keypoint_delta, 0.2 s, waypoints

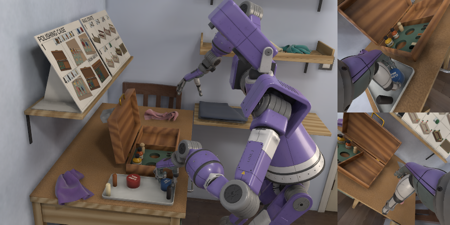R 144 594 1657, 0 100 0, -100 0 5, 96, tips 15 -12 123, 21 106 124, 4 106 125, -13 107 122. L 33 789 1124, 0 100 0, 81 0 -59, 41, tips 15 -19 124, 24 -74 125, 6 -75 125, -10 -40 62. Base. Camera 826, 2 39 92, 100 -5 0

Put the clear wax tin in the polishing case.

L500500500488500509512500491t501488498i499507499m500507499r500500497 B500500500
